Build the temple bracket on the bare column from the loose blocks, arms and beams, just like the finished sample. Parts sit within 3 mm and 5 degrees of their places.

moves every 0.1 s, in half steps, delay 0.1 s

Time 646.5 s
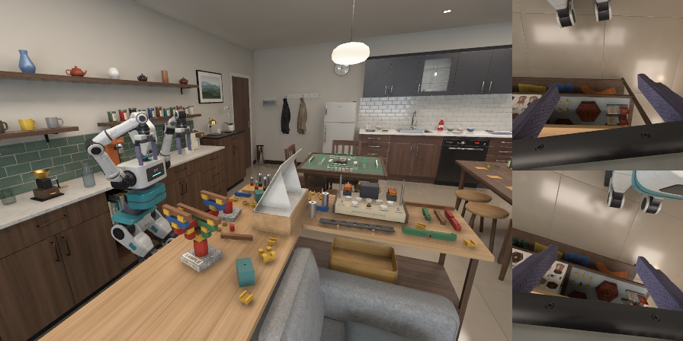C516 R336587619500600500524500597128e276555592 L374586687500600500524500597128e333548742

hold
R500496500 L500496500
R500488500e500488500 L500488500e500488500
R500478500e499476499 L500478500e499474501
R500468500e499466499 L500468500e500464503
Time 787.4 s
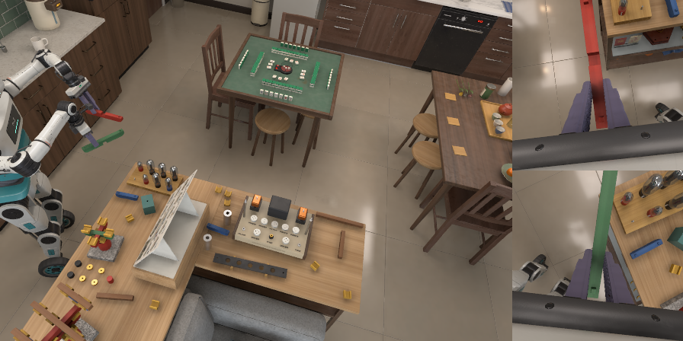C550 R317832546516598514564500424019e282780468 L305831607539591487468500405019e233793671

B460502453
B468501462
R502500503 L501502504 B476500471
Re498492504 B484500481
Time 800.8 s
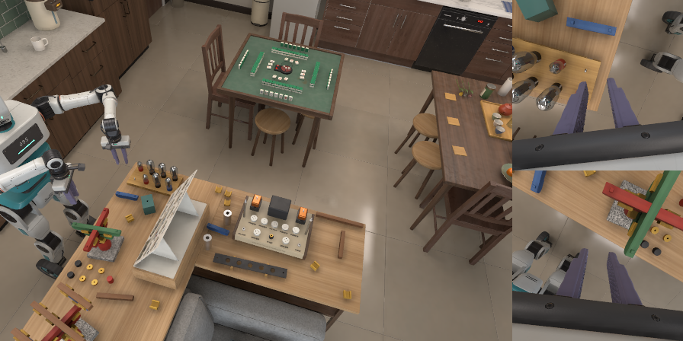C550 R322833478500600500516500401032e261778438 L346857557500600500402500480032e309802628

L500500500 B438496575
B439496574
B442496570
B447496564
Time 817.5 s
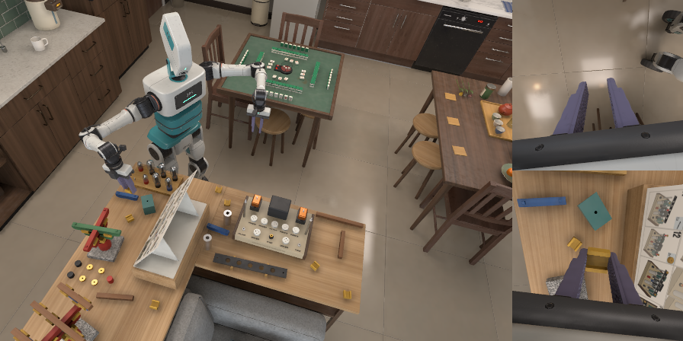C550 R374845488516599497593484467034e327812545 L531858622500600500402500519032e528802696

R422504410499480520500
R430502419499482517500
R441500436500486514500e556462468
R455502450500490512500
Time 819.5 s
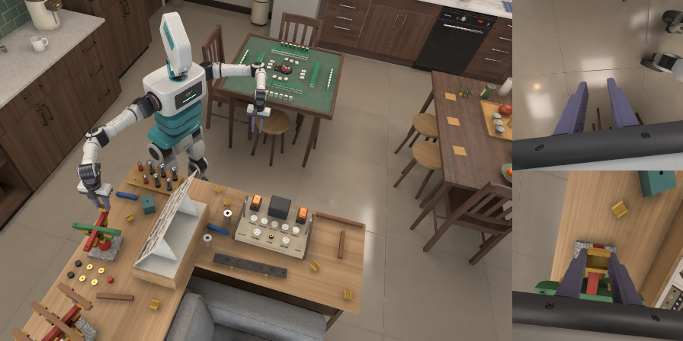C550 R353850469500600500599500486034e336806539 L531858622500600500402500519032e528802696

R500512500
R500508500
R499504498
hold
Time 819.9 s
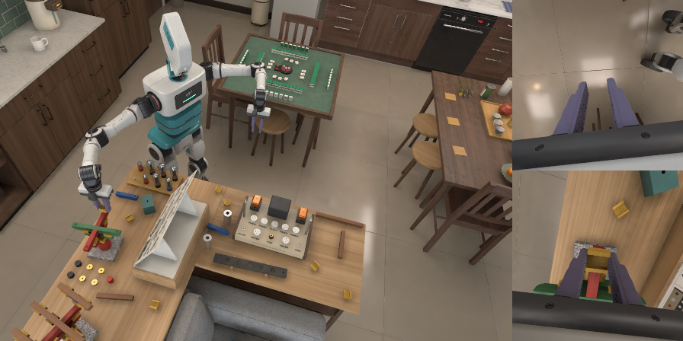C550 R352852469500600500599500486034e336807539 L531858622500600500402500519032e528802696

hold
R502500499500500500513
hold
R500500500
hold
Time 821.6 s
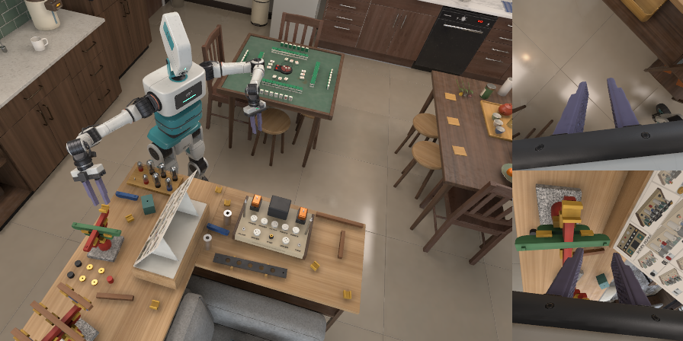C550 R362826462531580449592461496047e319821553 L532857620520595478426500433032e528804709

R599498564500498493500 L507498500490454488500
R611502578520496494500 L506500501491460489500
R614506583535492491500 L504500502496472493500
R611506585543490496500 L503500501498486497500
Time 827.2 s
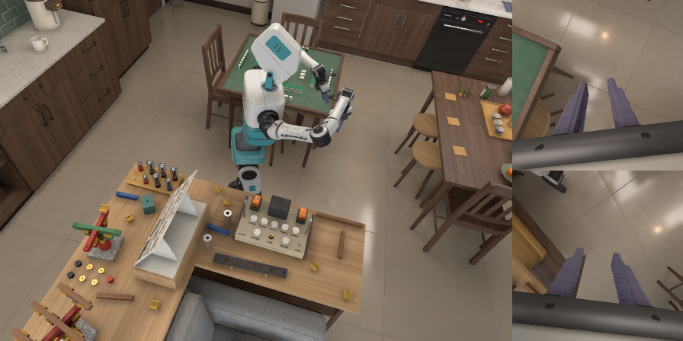C550 R641832595500600500587500549047e601780533 L655856697539591510523500403032e601802755

B562496427
L501500497 B563495425
B564495424
B563496425
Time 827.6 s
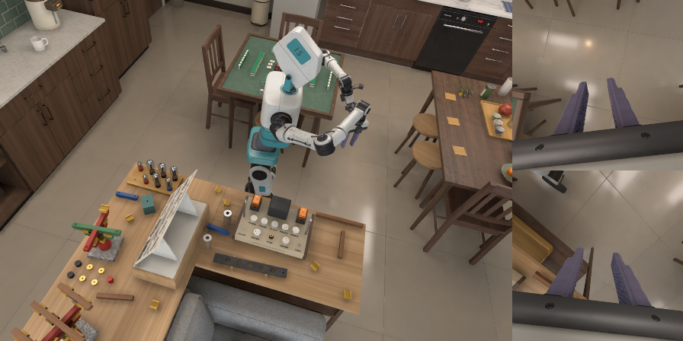C550 R656832570500600500596500528047e602780517 L693856665540592500501500400032e654802734

B561496428
B557496432
B553497437
B547497444
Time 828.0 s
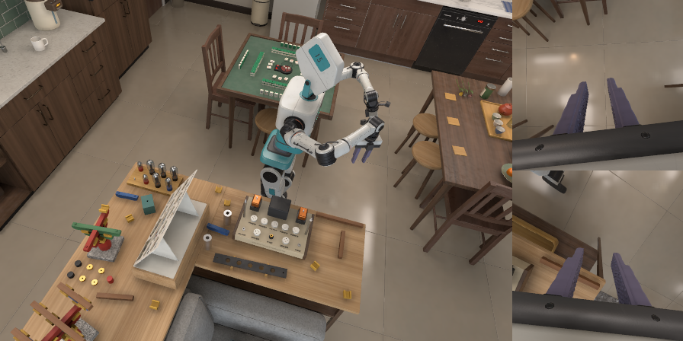C550 R664832542500600500600500507047e600780504 L721856627539592492479500402032e697802704

B539498453
L499498503 B531499463
B523500473
R499498503 B514500484
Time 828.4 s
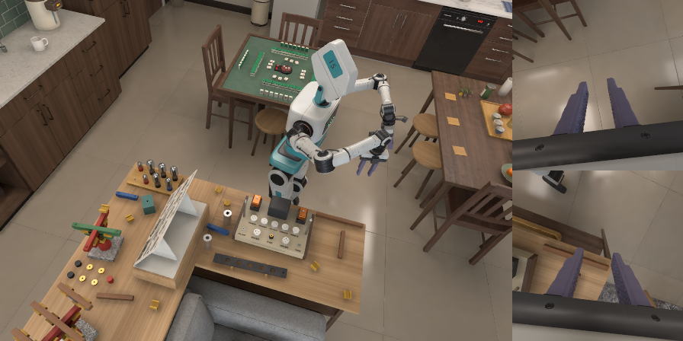C550 R666833525500600501600500493047e598780496 L734856601538592487466501406032e719802683

R502504503 L499504503 B505500493
L498504504 B501500495
B502500489
B505500480
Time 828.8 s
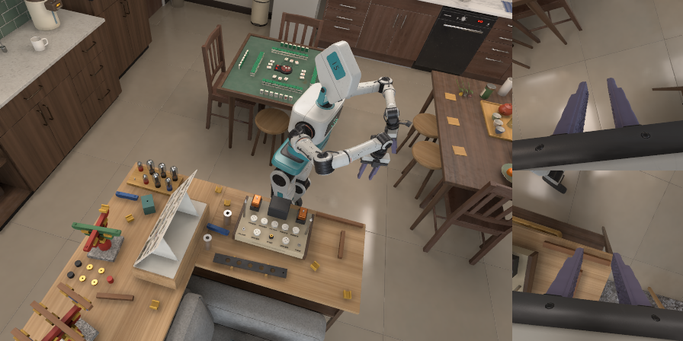C550 R665833522500600500600500490047e596780496 L736856597538591485463500407032e722802680

R499496496 L502496496 B507500472
L501496497 B509500465
B511500458
L499500498 B513499452
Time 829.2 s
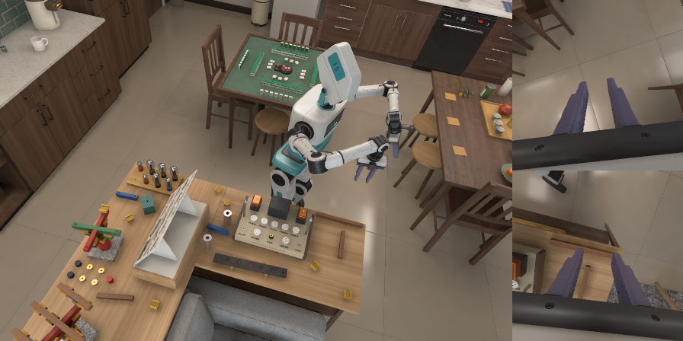C550 R658832515500600500598500481047e586780495 L735856582536591482454500411032e730802664

B514499446
R499502498 B515499440
B516499435
B517499431
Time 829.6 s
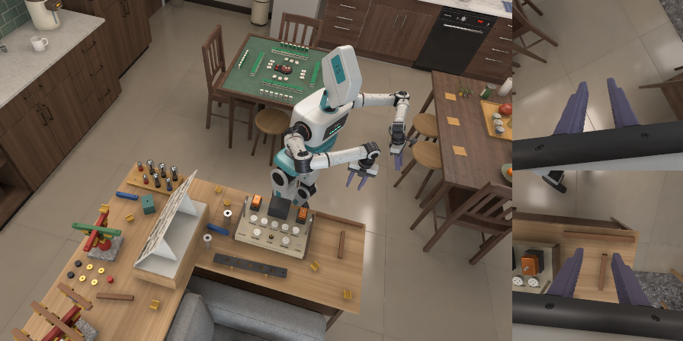C550 R643832502500600500593500464047e568780496 L731856555532591476439500421032e741802636

L499500498 B518499427
B519499424
B519499422
R498500501 B519498420
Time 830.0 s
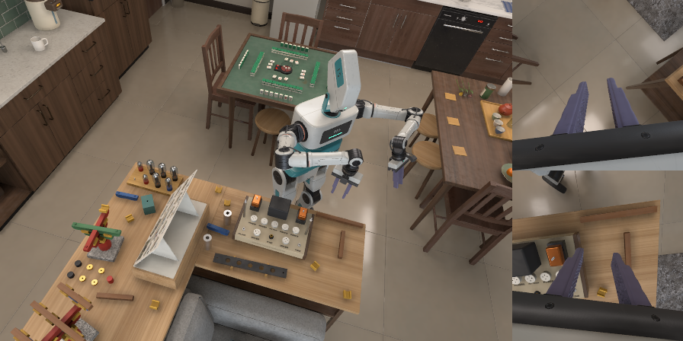C550 R621832491500600500582500443047e546780502 L719856522526592469423500437032e747802597

L500500500 B520498419
B520498420
B520499421
B519499422
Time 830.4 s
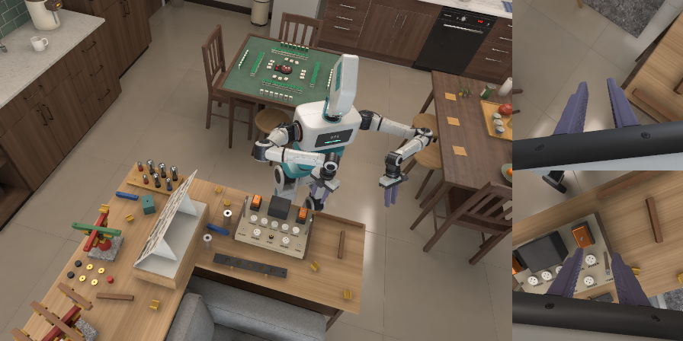C550 R595833484500600500566500425047e524780514 L697856490517592464409500458032e743802556

B519499424
B518499427
B517499430
B516499435
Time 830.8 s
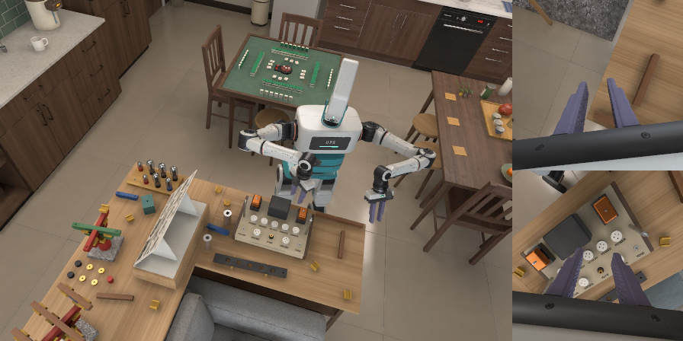C550 R569833485500600500546500411047e508780530 L670856467508592461402500480032e730802521

B515499440
B514499446
B512499452
R502500499 L503500501 B510500458
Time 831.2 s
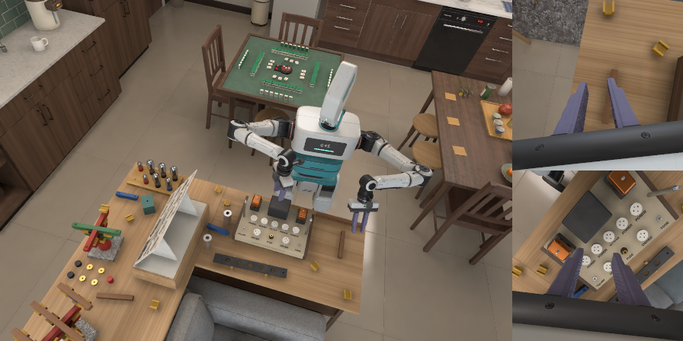C550 R550832489500600500530500404047e498780544 L646856453501592460400500498032e716802496

B508500465
B507500472
B505500480
B503500488
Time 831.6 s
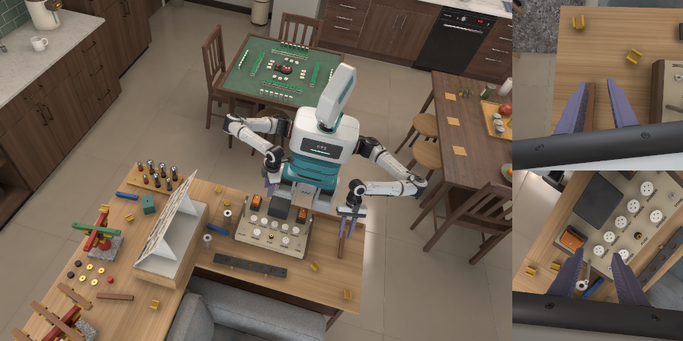C550 R541832493500600500520500402047e495780550 L633856448497591460400500508032e709802487

R502504499 L503504501
hold
hold
hold
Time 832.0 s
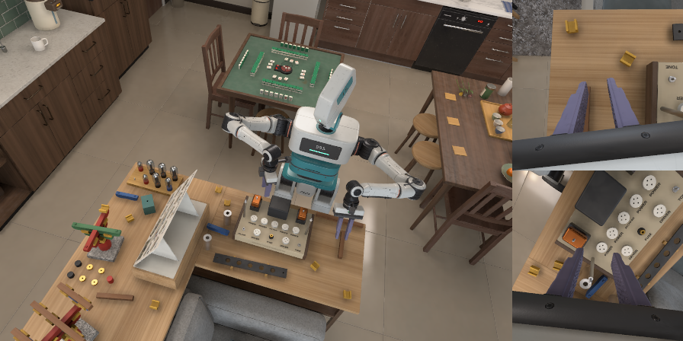C550 R539833493500600500518500402047e494780552 L630857447496591460400500510032e707802484

hold
R483504497500502500497 L503504483500500500526
R465510490500506500500 L508514464
R441524483500510500500 L510530443
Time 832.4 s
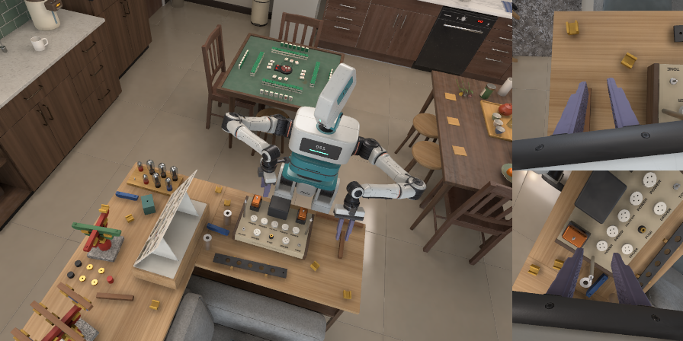C550 R535834492500600500516500401047e493781553 L631858443496592460400500510032e707803484

R422532479500512500500 L516540425
R410540475500516500500 L518548411
R403542473498520501500 L520550403
R399544473498522501500e488520510 L521552400
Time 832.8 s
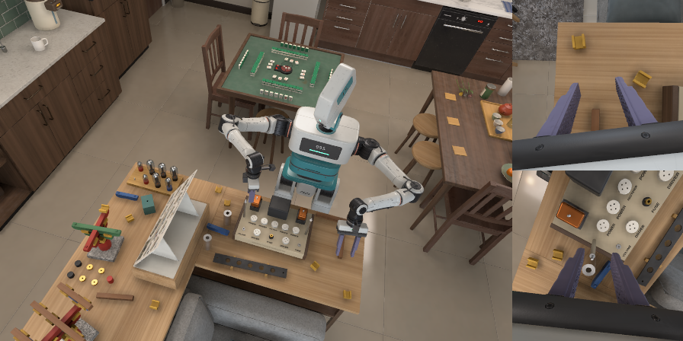C550 R516842487501600500504500400044e489788556 L635868424497592460400500510058e705809483

R399546473500524500500 L521552400
R401550474499524503500 L518550407
R407560475499524503500 L518544414
R417570475498522501500 L513536429497502499500
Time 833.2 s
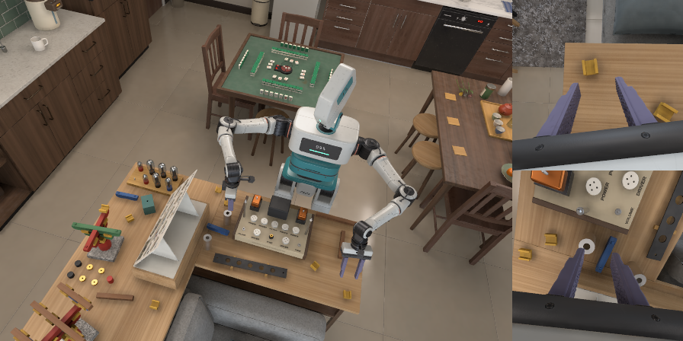C550 R494854481501600501485501401044e487793555 L639879403497592461400500510058e698814480

R429582479498522501500 L510528446
R445588486499520503500 L508518464
R465586490499516503500 L503510479
R481574493498512501500 L501502490
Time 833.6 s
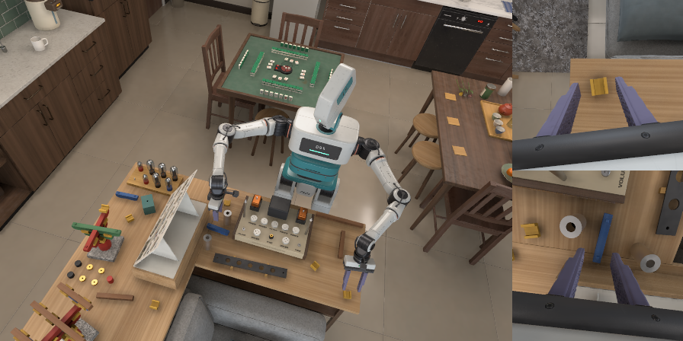C550 R481873478500600501471501404044e487801552 L641884395496592460401501511058e693817478

R491558497498508501500
R496538498498506501500
R499522498
R500510500
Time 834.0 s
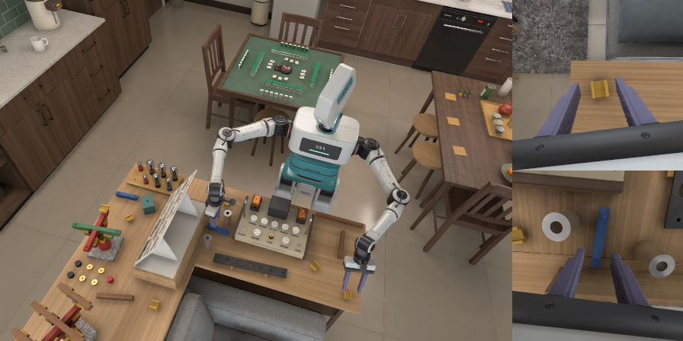C550 R480882477500600500466500406044e487805551 L641884395496591460401501511058e693817478

hold
R500500500
hold
R500502500 L500502500
R502512499e501498497 L500514500
R502526499500502500500e502502496 L500528500
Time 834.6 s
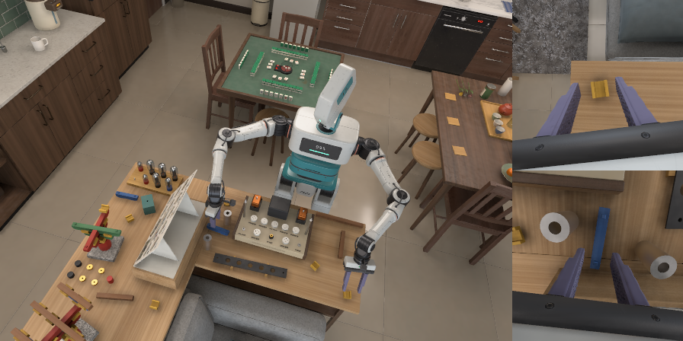C550 R480883477500600500466500406044e487805551 L641884394496591460401501511058e692817478

R501542497 L500544500
R502554499500502500500 L500554500
R502550499 L500550500499500503500
R502538499 L500540500
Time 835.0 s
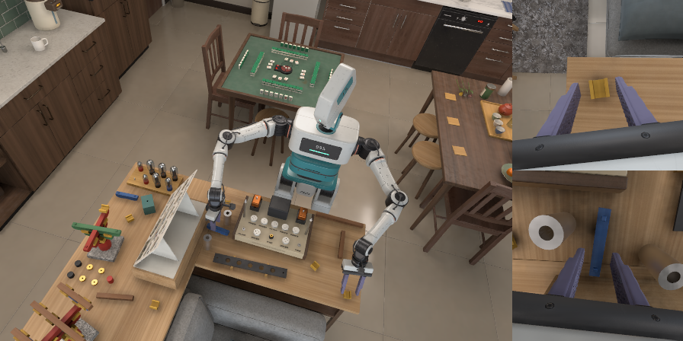C550 R480893477500600500465500406044e488809549 L641895395496592460401501511058e692822479

R500524500 L501526502
R500514500 L498514501
R500506500
L500502500
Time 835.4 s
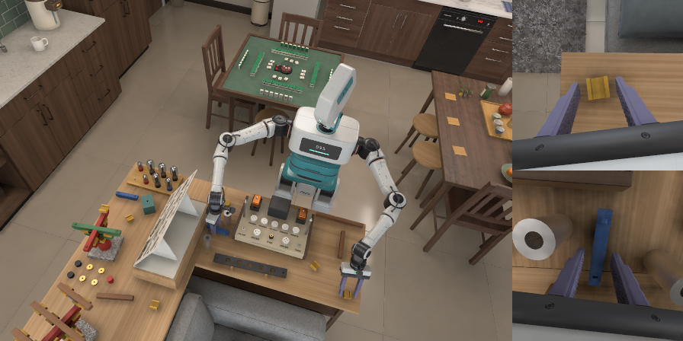C550 R480898477500600500465500406044e488811549 L641900395495591460401500511058e691824479

hold
R500500500500500500465 L500500500500500500463
hold
hold
hold
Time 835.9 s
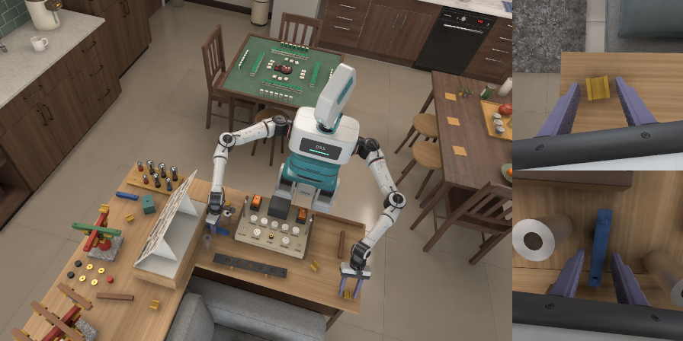C550 R480898477500600500465500406037e488811549 L641900395495591460401500511058e691824479

hold
hold
hold
hold
R500486500 L500484500e501484497
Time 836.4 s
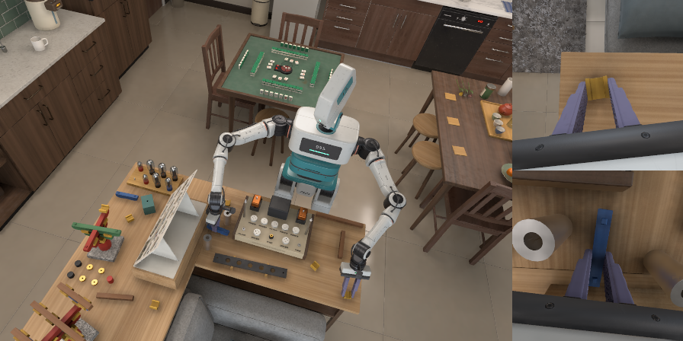C550 R480898477500600500465500406019e488811549 L641900395495591460401500511033e691824479

R500468500 L501466502
R498444501 L500442512500498500500
R498424501 L502424525502494499500
R501404504500498500500 L501406542502490499500
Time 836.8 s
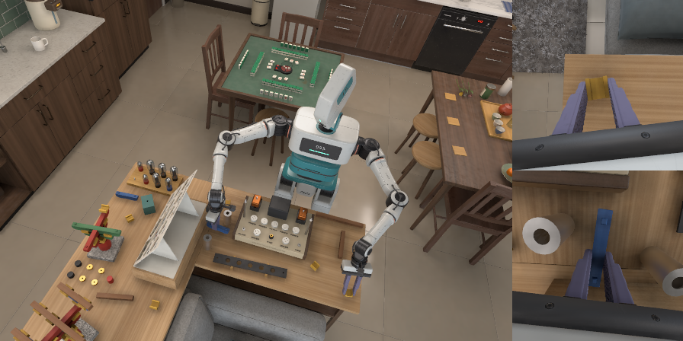C550 R480889477500600500465500406019e487806551 L641890396496591459400500509033e695817479

R502392511500496500500 L503398560500488500500
R505388523 L506396570500486500500
R509396539502496499500e490456540 L506400575503486501500
R512420566502496499500 L504402576504486499500
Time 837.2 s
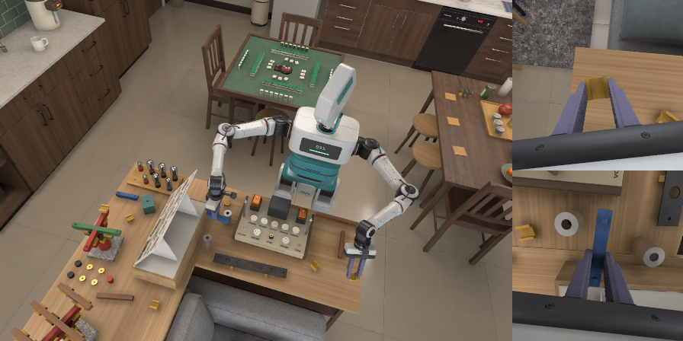C550 R481865481500600499467499406019e485797558 L642868410500591458400500500033e704808482

R517452592502496499500 L504402579503484498500
R519492602 L502402580502484499500
R519526598502498499500 L503406574502486499500
R513550571503498498500 L504420562502490499500e505458511
